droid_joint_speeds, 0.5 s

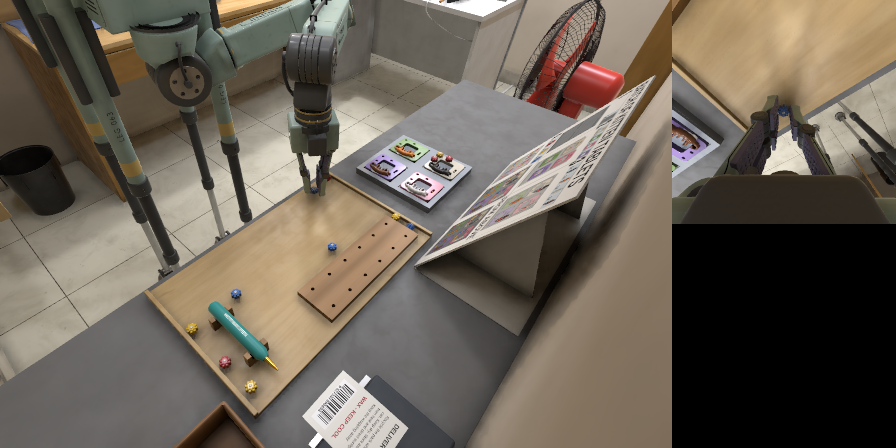R joints -79 103 75 130 -109 -93 -20, 570 72 42, 0 0 -100, -54 -84 0, 14. Torso joints 571. Base. Camera 996 -302 520, -48 50 -72, 70 72 3

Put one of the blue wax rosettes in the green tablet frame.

[-0.23, 0.12, -0.01, -0.15, -0.10, 0.02, -0.48, 0.92, -0.003, 0.000, 0.000, 0.000]
